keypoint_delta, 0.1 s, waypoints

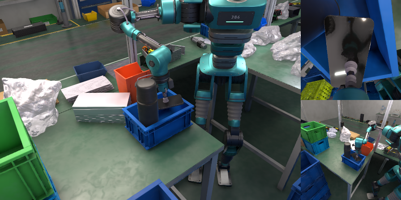R 33 565 779, 15 99 -6, -40 12 91, 0. Camera 1447, -3 58 81, 100 5 0

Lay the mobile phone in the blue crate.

R495500498498501500498501500
